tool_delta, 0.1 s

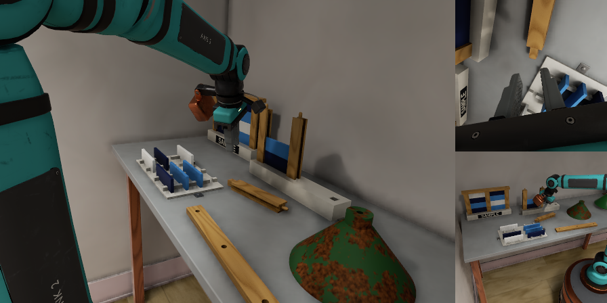R 24 227 799, 10 95 28, -39 30 -87, 26. Base. Camera 371, 1 30 95, 100 -5 0

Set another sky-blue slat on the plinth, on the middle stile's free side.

R473513511498485521500 B500500500
